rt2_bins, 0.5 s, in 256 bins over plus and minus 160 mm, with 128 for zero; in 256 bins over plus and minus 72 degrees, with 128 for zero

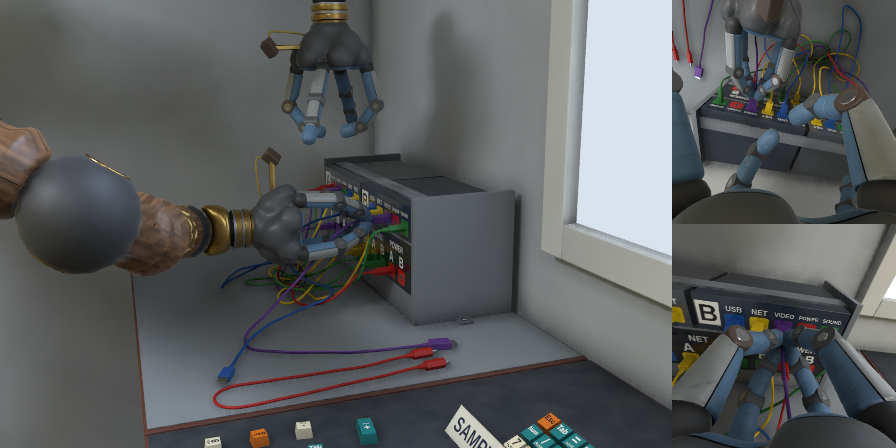R 709 280 948, 94 33 -4, 24 -76 -60, 1, tips 0 -13 178, 10 -1 177, -1 7 177, -10 0 178. L 665 326 1080, 0 0 -100, -98 19 0, 24, tips 0 22 163, 146 0 158, 0 -22 162, -146 0 158. Base. Camera 728 -830 1209, -5 97 -23, 100 5 -3

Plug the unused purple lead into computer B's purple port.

0 133 129 128 128 128 128 255 128 128 128 128 128 128 128 128 128 128 128 128 128 128 128 128 128 128 224 128 128 128 128 128 128 128 128 128 128 128 128 128 128 128
